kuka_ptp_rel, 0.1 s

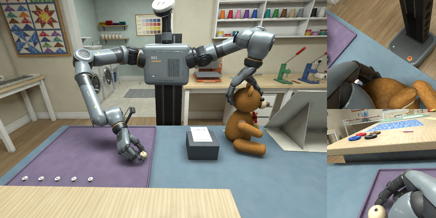R joints 80 59 -112 89 -76 -7 -129, 597 -55 20, 2 70 -72, 100 -2 0, 14, tips 17 24 123, 25 66 124, 6 44 72, -13 40 64. L joints -34 112 43 117 124 -85 -70, 413 379 223, 4 43 -90, 18 89 43, 96, tips 17 13 121, 29 -103 124, 6 -106 124, -17 -98 121. Torso joints 626. Base. Camera 1102 101 469, -90 -11 -42, -11 99 -2

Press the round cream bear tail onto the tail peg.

R: GRIP(0.0)
R: SET_middle({middle_x 0.0, middle_y 0.0, middle_z -1.3})
R: SET_ring({ring_x 0.0, ring_y 0.0, ring_z -1.3})
L: GRIP(86.8)
